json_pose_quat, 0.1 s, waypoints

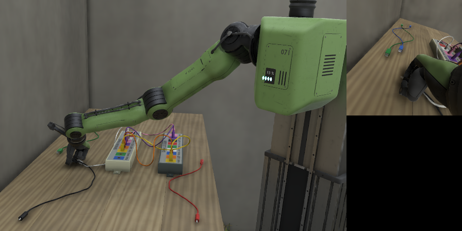R 402 -657 -4, 22 -20 -96, -79 -61 -5, 2, tips 17 34 106, 18 58 107, 7 44 65, -10 41 57. Base. Camera 898 510 543, -62 -73 -27, -77 64 4
{"arm": {"position": [0.402, -0.657, -0.004], "rotation": [0.040, 0.886, -0.439, 0.142], "gripper": 0.002, "thumb": [0.017, 0.034, 0.106], "index": [0.018, 0.058, 0.107], "middle": [0.007, 0.044, 0.065], "ring": [-0.010, 0.041, 0.057]}, "base": [0.000, 0.000, 0.000]}

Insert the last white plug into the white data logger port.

{"arm": {"position": [0.402, -0.657, -0.002], "rotation": [0.038, 0.886, -0.439, 0.147], "gripper": 0.000, "thumb": [0.018, 0.041, 0.103], "index": [0.019, 0.049, 0.103], "middle": [0.007, 0.044, 0.064], "ring": [-0.010, 0.042, 0.056]}}
